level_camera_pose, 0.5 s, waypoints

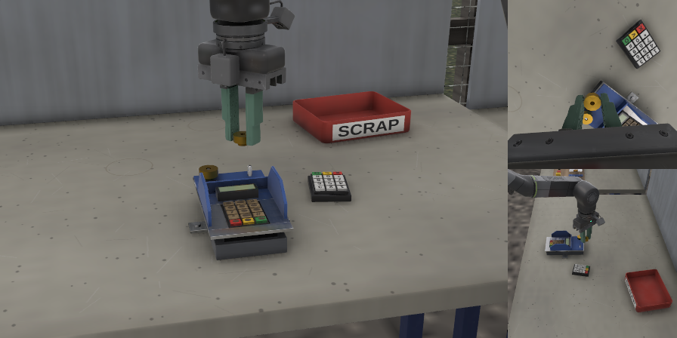R -20 301 865, 0 100 0, 81 0 -58, 25. Base. Camera 390, -1 38 93, 100 1 0
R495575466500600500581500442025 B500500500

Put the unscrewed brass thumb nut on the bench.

R493576471500600500482500402000
